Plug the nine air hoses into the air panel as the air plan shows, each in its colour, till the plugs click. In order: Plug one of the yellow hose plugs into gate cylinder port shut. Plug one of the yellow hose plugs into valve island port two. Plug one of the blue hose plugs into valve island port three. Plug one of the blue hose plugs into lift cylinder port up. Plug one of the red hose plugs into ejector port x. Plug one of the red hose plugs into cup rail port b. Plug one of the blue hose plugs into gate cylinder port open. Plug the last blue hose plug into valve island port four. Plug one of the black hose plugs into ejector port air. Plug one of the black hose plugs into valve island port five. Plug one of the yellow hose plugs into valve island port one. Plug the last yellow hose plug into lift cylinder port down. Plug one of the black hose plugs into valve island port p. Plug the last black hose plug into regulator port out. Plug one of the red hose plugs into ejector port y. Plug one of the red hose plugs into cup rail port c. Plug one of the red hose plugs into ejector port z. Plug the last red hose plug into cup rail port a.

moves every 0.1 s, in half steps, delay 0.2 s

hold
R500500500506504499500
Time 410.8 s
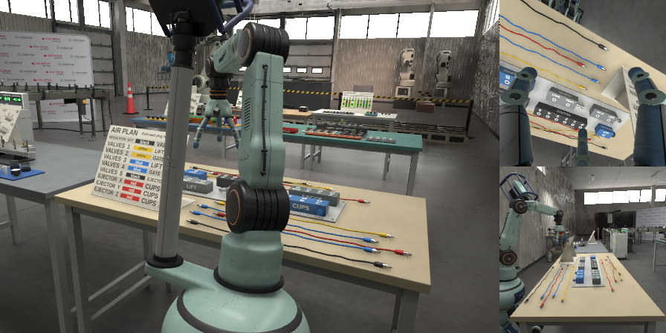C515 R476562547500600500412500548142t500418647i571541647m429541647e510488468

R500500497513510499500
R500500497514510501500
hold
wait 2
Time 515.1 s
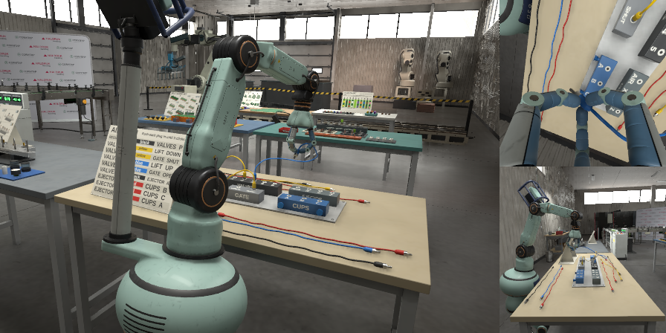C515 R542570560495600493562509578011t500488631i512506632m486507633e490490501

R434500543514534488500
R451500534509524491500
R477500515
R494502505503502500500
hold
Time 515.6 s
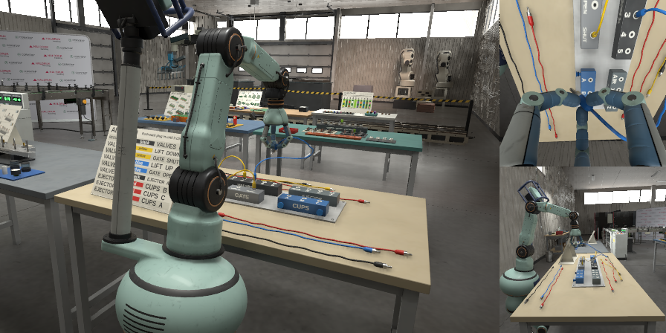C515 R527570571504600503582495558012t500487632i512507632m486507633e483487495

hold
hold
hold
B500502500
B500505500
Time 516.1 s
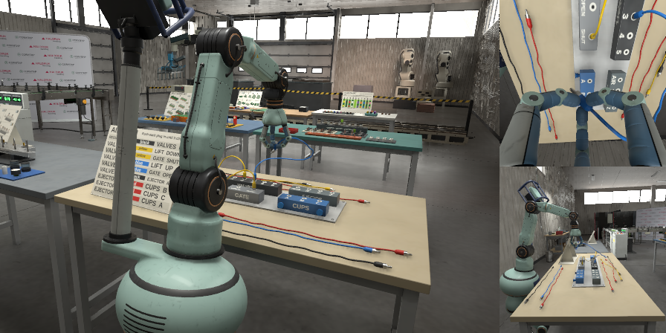C515 R527570571504600504581495558012t500487632i512507632m486507633e482487495

B500510500
B501514499
B501519499
B501523499
B501526500
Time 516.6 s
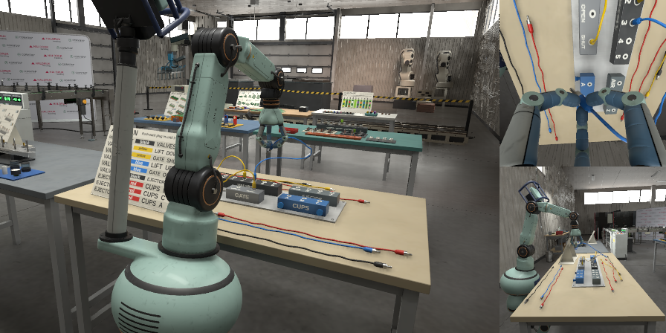C515 R522570573504600504582495558012t500487632i512507632m486507633e477487498

R498498499 B501530499
B501533499
B501535499
B501536499
B501537499
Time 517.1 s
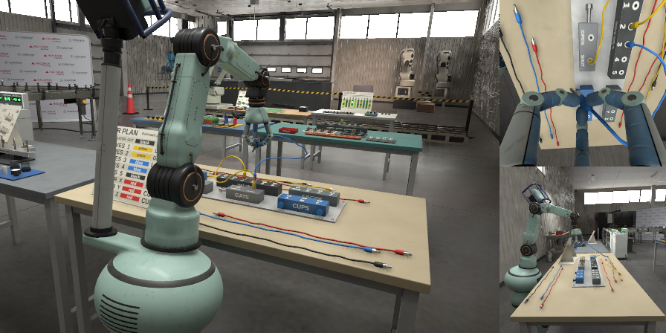C515 R507570581504600504582495557012t500487632i512507632m486507633e462487505

B502537499
B502537499
B501536499
B501534499
Rm511499493 B501532499
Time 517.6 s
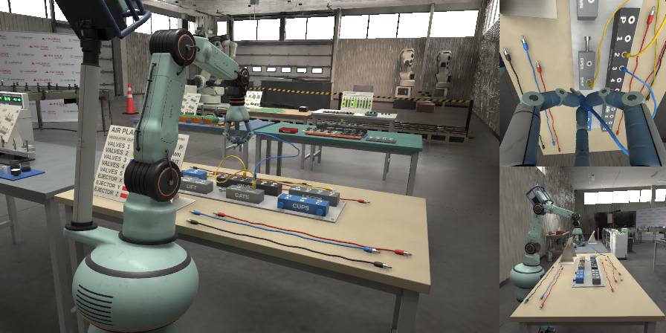C515 R489570590504600504582495557012t500487632i512507632m486507633e444487514

B501529499
B501527499
B501524499
B501520499
B501515500
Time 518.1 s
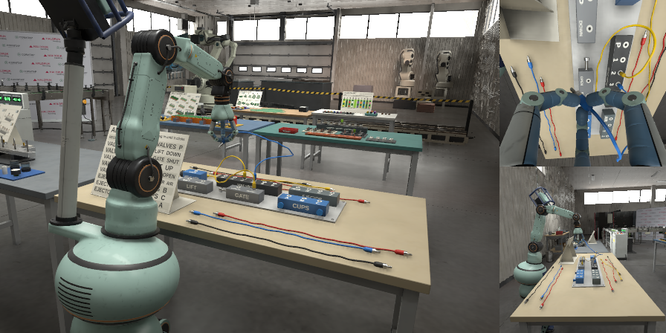C515 R475570596504600504582495557012t500487632i512507632m486507633e430487521

B500510500
B500506500
hold
hold
hold
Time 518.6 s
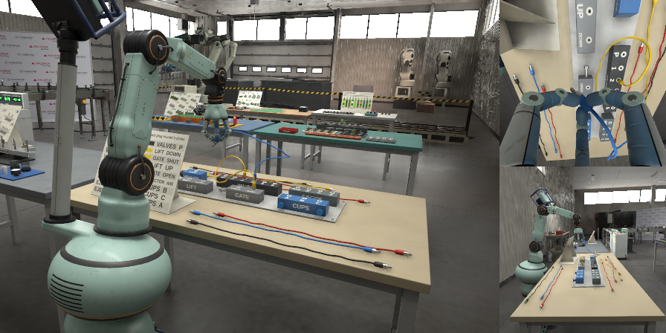C515 R471570599504600504582495557012t500487632i512507632m486507633e425487523

hold
hold
hold
hold
R477500515503516492500
